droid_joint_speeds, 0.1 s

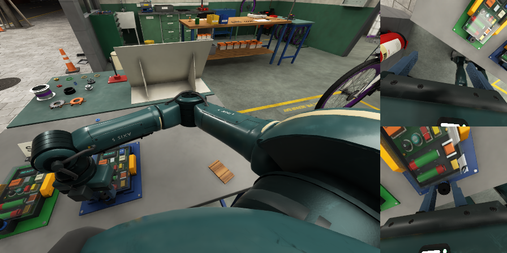R joints 74 6 -84 98 -105 97 122, 368 55 57, 0 0 -100, -52 -85 1, 34. L joints -24 119 26 97 116 -86 19, 421 416 237, 0 0 -100, 0 -100 0, 110. Torso joints 397. Base. Head -37 44. Camera 95 -49 479, 58 -43 -69, -60 -80 0

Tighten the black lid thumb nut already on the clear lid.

[0.11, 0.05, -0.07, -0.02, 0.18, -0.12, -1.71, 0.69, -0.01, 0.01, 0.00, -0.01, 0.00, 0.01, 0.00, 0.00, 0.000, 0.000, 0.000, 0.00, 0.00, 0.00]
